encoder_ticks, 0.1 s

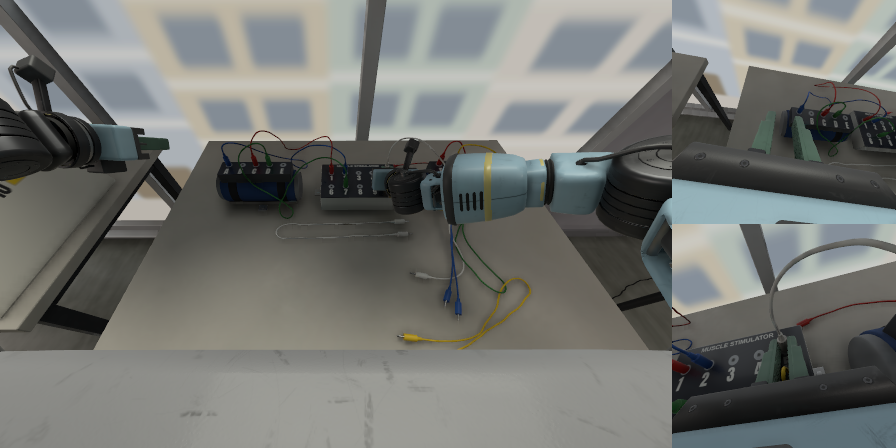R joints 115 27 -118 93 14 -58 -72, 689 -147 872, 88 0 -47, 0 -100 0, 12. L joints 145 76 -117 125 52 -50 -121, 562 350 1046, 81 -8 -58, -9 -100 0, 25. Torso joints 408. Base. Head 0 54. Camera 185 0 1303, 59 0 -81, 0 -100 0
3357,2360,706,3102,2207,1394,1224,12,3699,2915,721,3465,2639,1477,672,25,408,0,0,2048,2047,2664

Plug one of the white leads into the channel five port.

3348,2356,705,3089,2204,1401,1226,0,3698,2912,720,3461,2640,1478,672,25,407,0,0,2048,2047,2663
